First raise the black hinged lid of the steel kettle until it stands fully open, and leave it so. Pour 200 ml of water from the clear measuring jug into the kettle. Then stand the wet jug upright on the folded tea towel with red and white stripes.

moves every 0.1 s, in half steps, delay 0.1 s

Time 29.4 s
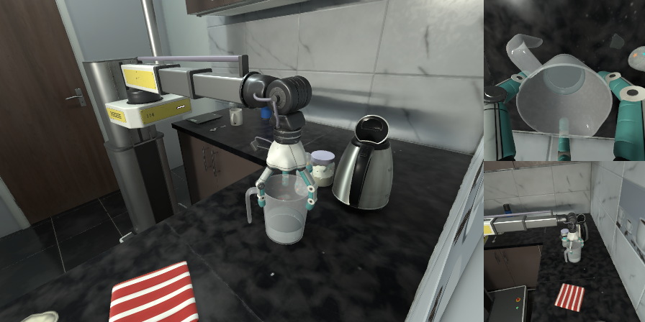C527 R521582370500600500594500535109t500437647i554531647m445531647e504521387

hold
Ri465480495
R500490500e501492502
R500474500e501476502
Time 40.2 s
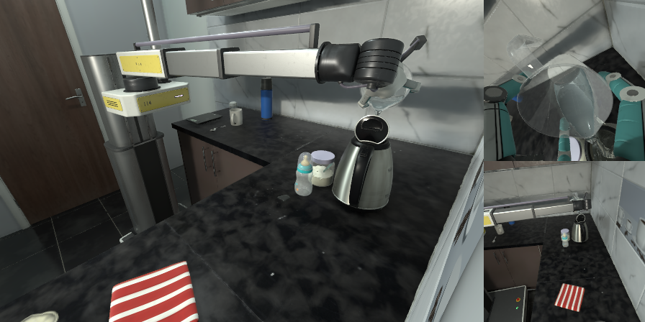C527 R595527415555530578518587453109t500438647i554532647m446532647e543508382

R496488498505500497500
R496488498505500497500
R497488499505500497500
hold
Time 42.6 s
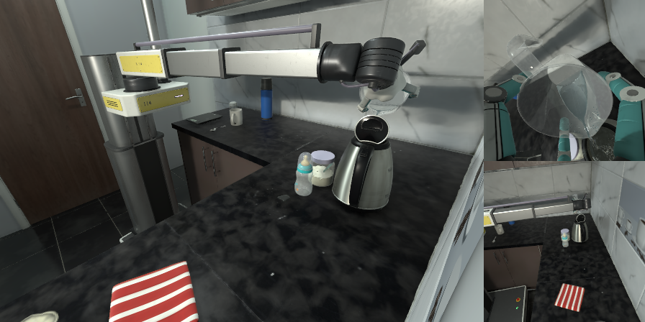C527 R596533416552542575512583445109t500438647i554531647m446532647e545508385

R506542510481500515500
R504530507485500510500
R500518504490500506500
R499508503
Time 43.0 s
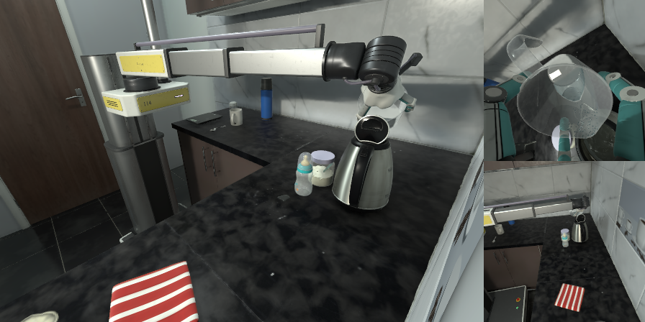C527 R597541417548554569505577436109t500438647i554531647m446532647e548508390

hold
hold
hold
hold
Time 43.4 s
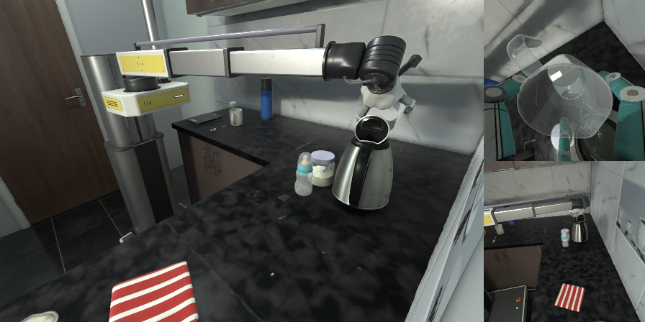C527 R597541417548555569505576436109t500438647i554531647m446532647e548508390

hold
hold
hold
hold
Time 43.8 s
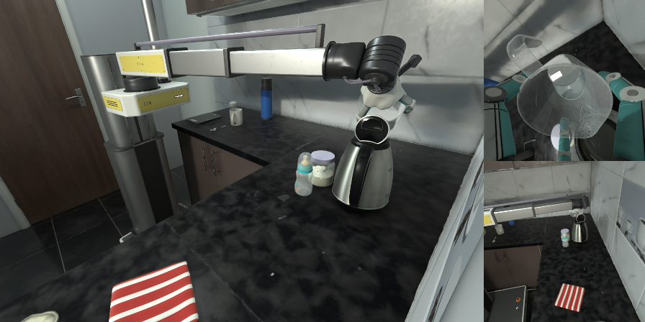C527 R597541417548555569505576436109t500438647i554531647m446532647e548508390

hold
hold
hold
hold
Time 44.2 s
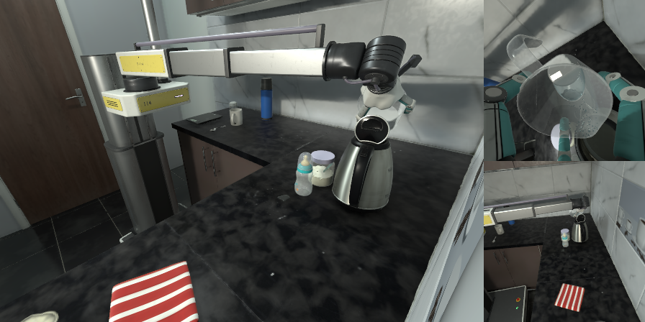C527 R597541417548555569505576436109t500438647i554531647m446532647e548508390

hold
hold
Rm537481496
hold
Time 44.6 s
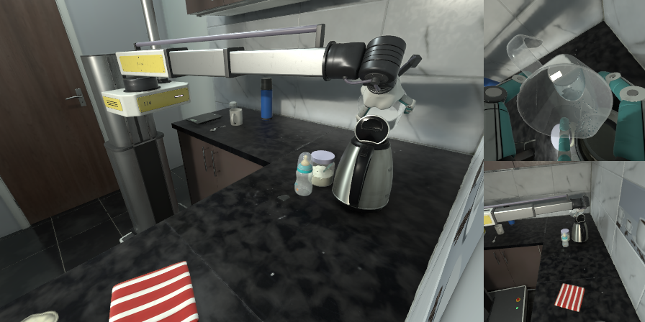C527 R597541417548555569505576436109t500438647i554531647m446532647e548508390

hold
hold
hold
R485496507502498499500
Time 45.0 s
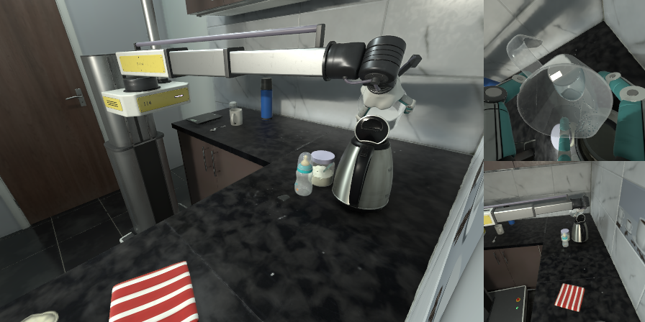C527 R597541417548555569505576436109t500438647i554531647m446532647e548508390

R470496512501496497500
R451494520500494496500
R436494522501490494500
R415494523498488494500
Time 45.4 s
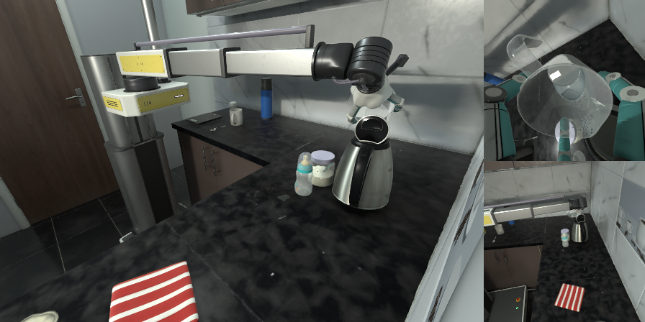C527 R588541421546554571510576436109t500438647i554531647m446532647e540508393

R402496522497486492500
R395498517496484490500
R393500511494482490500
R393504504490484488500
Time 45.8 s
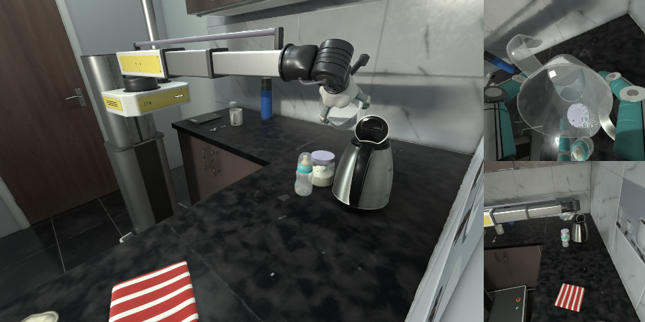C527 R565541425541554574522573435109t500438647i554531647m446532647e521508396

R393506500488484489500
R395510491487482487500
R398512485484482486500i464480495
R399514479482484487500
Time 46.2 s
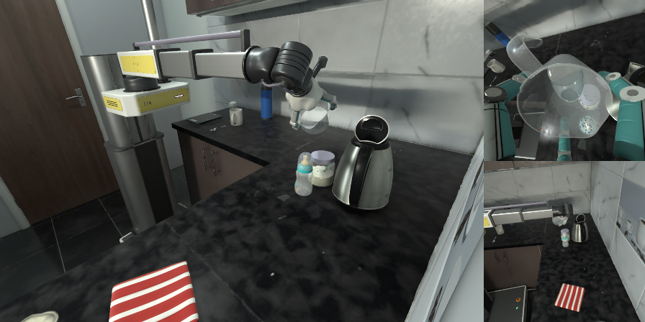C527 R542543423538557573538562431109t500438647i554531647m446532647e502508396

R399516476482484487500
R402518470481482489500
R405520463479482490500
R408522459479482490500
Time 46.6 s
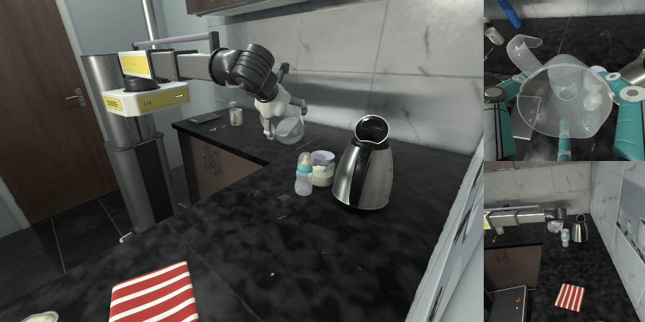C527 R521547417534564568552548429109t500438647i554531647m446532647e484508394

R408522457477482491500
R412522452477480491500
R416522447477480491500
R418524443476482492500
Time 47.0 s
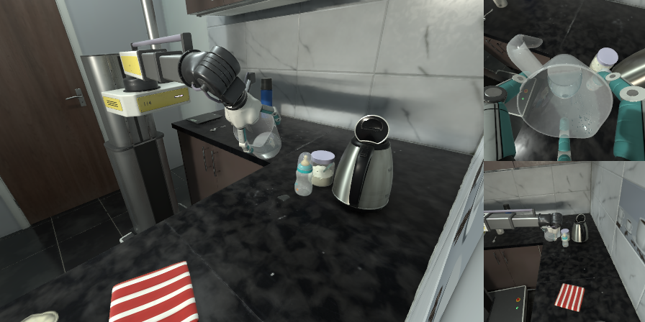C527 R501553406531573561565531431109t500438647i554531647m446532647e469508389

R420524442475482495500
R422524438476480496500
R426522433476480496500
R429522429477480498500
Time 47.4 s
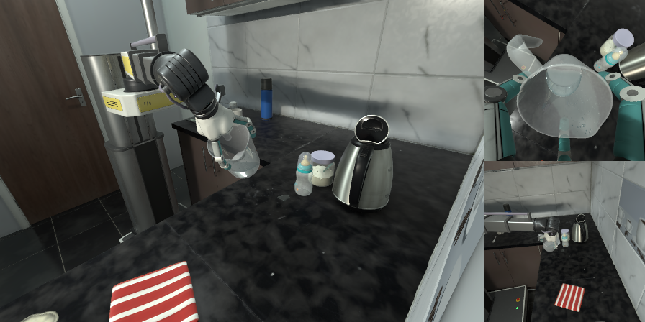C527 R484558392526582551576515437109t500438647i554531647m446532647e456508382

R432522427476480499500
R435522425475480502500
R436520422475480502500
R441518419478480502500
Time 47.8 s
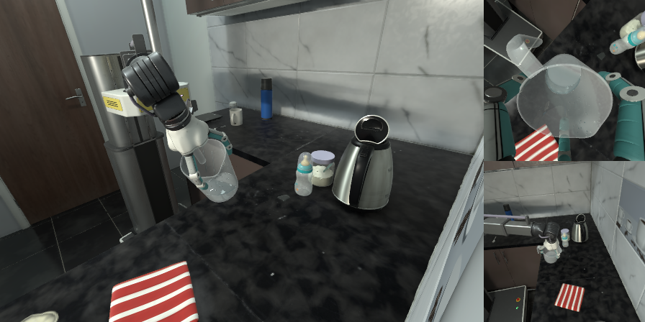C527 R470563375520590538585504447109t500438647i554531647m446531647e447508374

R442516416477482505500
R448514415477482505500
R451512412477480505500
R456512409477480505500
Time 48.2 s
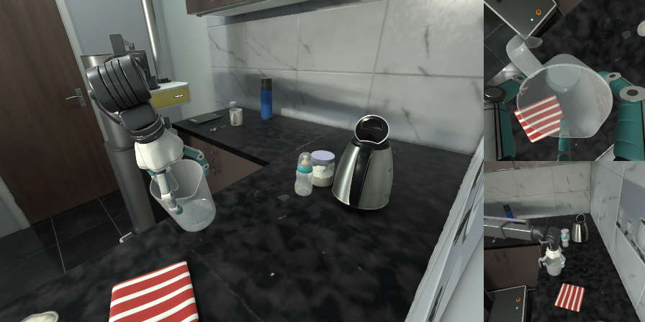C527 R458567356512596525592499460109t500438647i554531647m446531647e441507364

R460510407477482508500
R463508405477482508500
R469506406477482508500
R475504416481484507500
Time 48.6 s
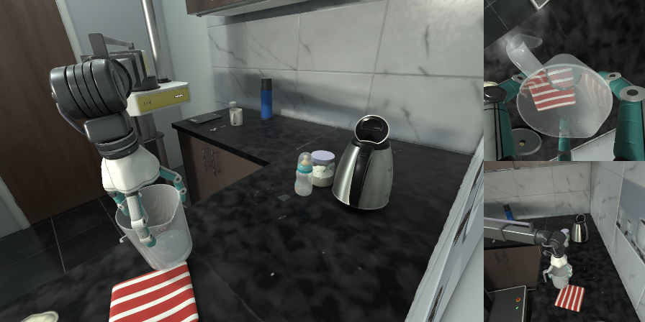C527 R449569335505599509596498474109t500438647i554531647m446531647e438507352

R484502430485488507500
R490500447487492506500
R494500464490494504500
R496498483
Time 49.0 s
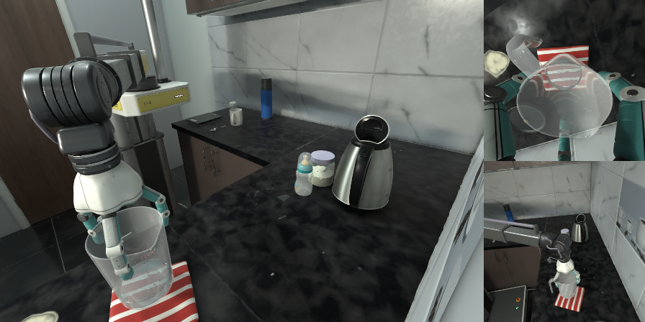C527 R446569322500600500598500481109t500438647i554531647m446531647e439507345

hold
R500500500498500501500
hold
hold
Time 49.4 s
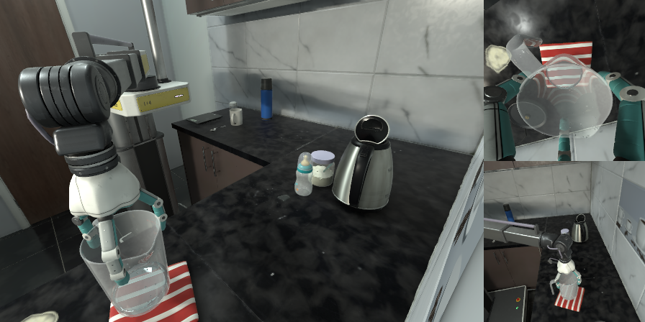C527 R446569321500600499598500481109t500438647i554531647m446531647e439508345

hold
R501510502e500512500
R501526502e500528500
R500540500e500538500
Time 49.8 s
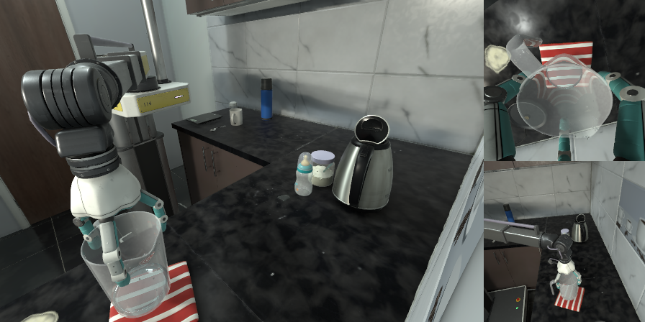C527 R446572321500600499598500481109t500438647i554531647m446531647e439510345

R500544500e499544498
R500538500e497540499
R500522500e498524501
Re498508501
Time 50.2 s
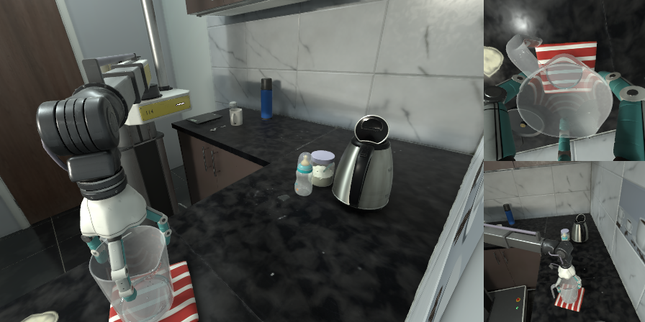C527 R446579321500600499598500481109t500438647i554531647m446531647e439517345

hold
hold
hold
R500498500
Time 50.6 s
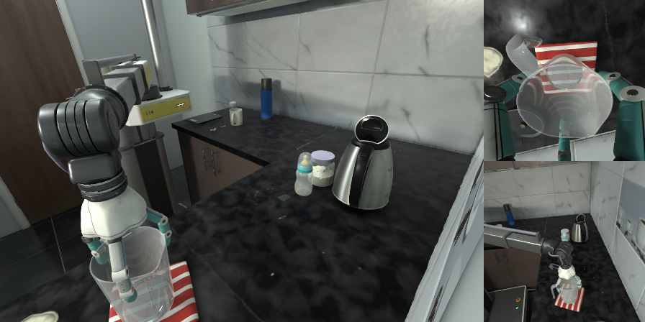C527 R446579321500600499598500481109t500438647i554531647m446531647e439518345

hold
R500500500
hold
R500498500
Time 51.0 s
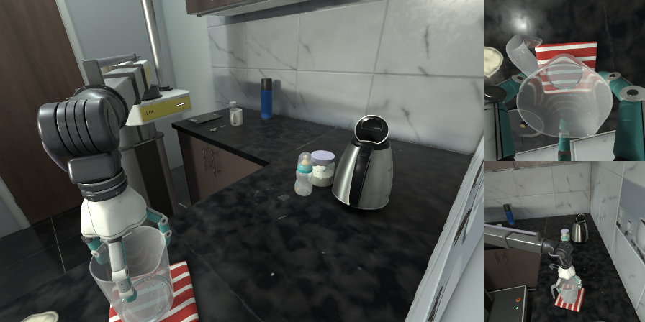C527 R446579321500600499598500481109t500438647i554531647m446531647e439518345

hold
hold
Ri464481495m536481495
Rt500520500i465482496m534481496
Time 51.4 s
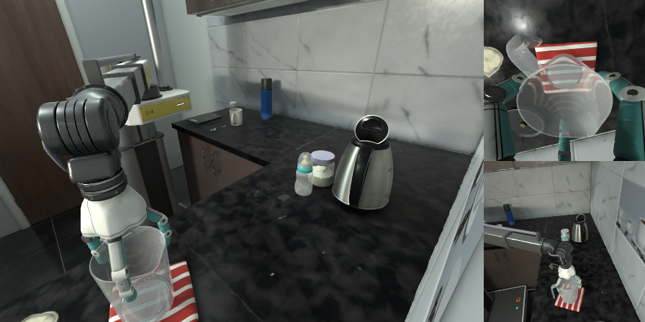C527 R446579321500600499598500481109t500438647i554531647m446531647e439517345

R500502500t500510500i483491500m517491500
Rt500499500i500499500m501500500
R500500500i501500500m500501500
Rm500501500
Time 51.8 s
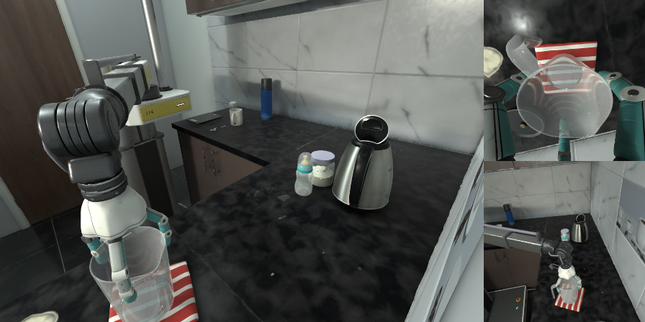C527 R446579321500600499598500481113t500436646i556532646m444532647e439518345

Rt500500501i500500501m500500501
Rt500499500m499500500
Rt500495500i504502500m496502500
Rt500490500i507504500m493504500
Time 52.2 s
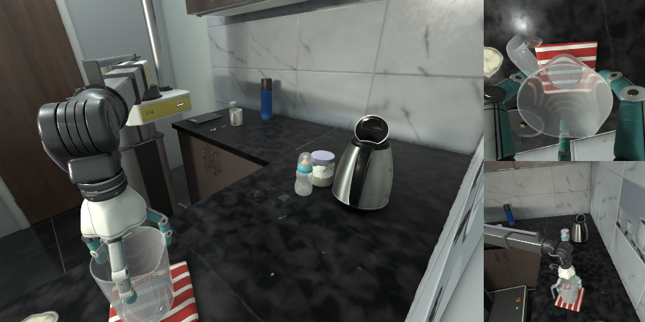C527 R446579321500600499598500481116t500434647i557533647m443533647e439518345

Rt500490500i509506500m490505500
Rt500493501i509506500m490506500
Rt500495501i508505500m493504500
Rt500495500m496502500
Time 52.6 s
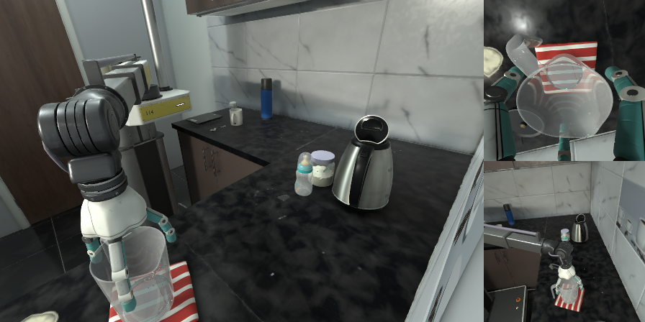C527 R446579321500600499598500481141t500423647i568539647m431540647e439518345

Rt500496499
hold
hold
R500498500
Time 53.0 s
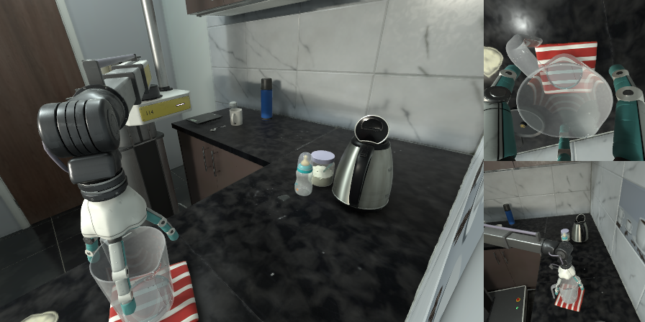C527 R446579321500600499598500481142t500419647i571541647m429541647e439518345

R500490500e500490500
R500474500e500476500
R500460500e500462500
R500448500e500456500
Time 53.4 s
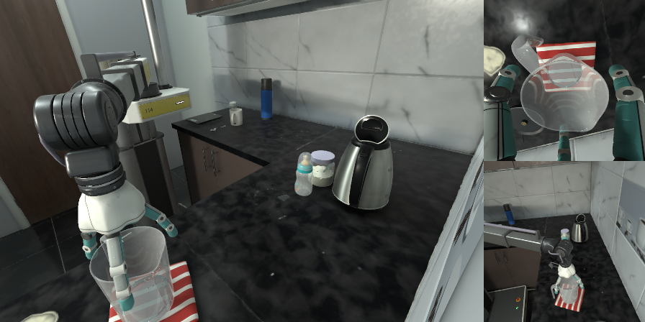C527 R446574321500600499598500481142t500418647i571541647m429541647e439513345

R500442500e500456500
R500444500e500456500
R500442500e500456500
R500444500e500456500
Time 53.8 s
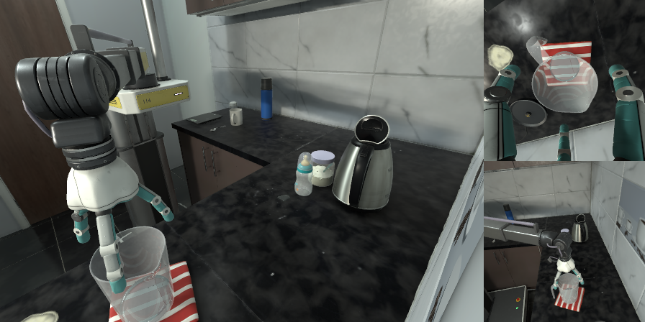C527 R446565321500600499598500481142t500418647i571541647m429541647e439505345

R500442500e500456500
R500448500e500456500
R500460500e500460500
hold
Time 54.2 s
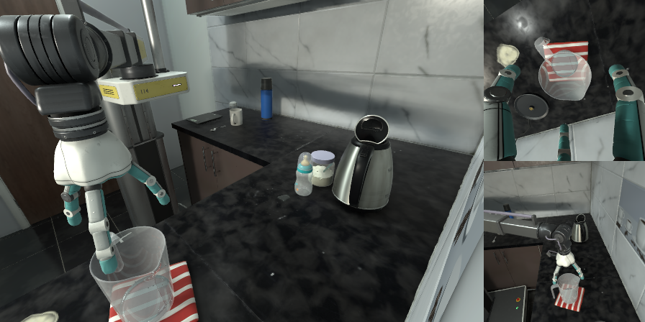C527 R446555321500600499598500481142t500418647i571541647m429541647e439493345

hold
hold
hold
hold
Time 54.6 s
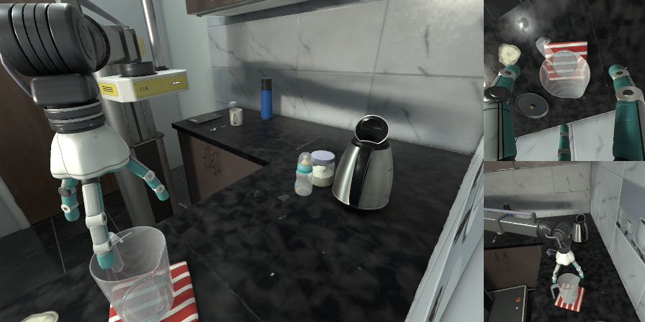C527 R446554321500600499598500481142t500418647i571541647m429541647e439493345

hold
hold
hold
hold
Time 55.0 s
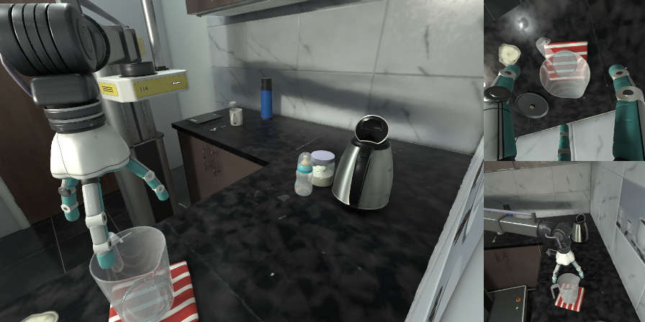C527 R446554321500600499598500481142t500418647i571541647m429541647e439493345

hold
hold
hold
hold
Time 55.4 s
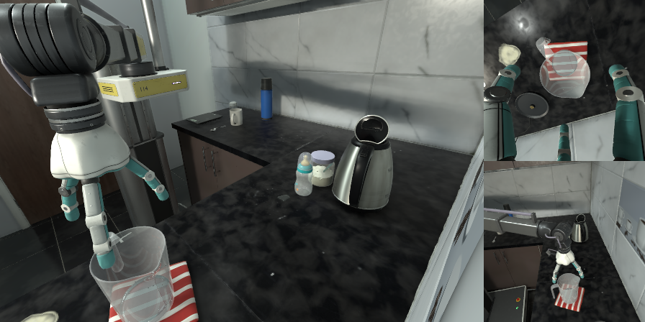C527 R446554321500600499598500481142t500418647i571541647m429541647e439493345

hold
hold
hold
hold
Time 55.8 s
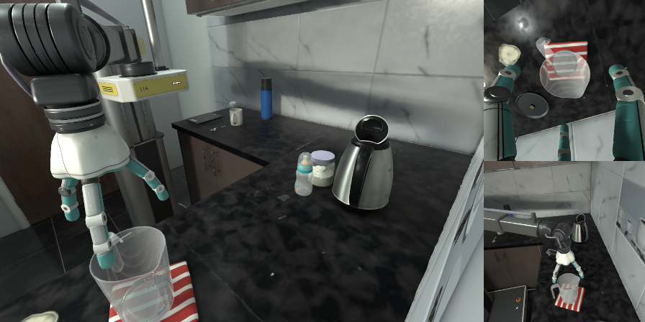C527 R446554321500600499598500481142t500418647i571541647m429541647e439493345

done
